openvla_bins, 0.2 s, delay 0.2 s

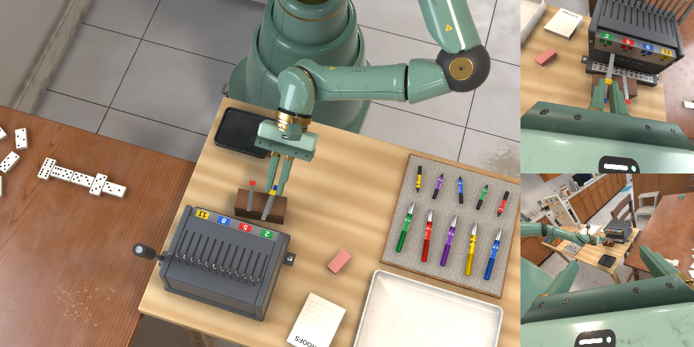R -238 -491 1301, 35 93 -7, -94 35 -4, 110. L 28 27 1388, -24 93 27, -95 -29 14, 11. Camera 1361, -2 -41 -91

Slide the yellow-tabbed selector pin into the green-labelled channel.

128 128 128 128 128 128 255 130 130 128 128 128 128 0
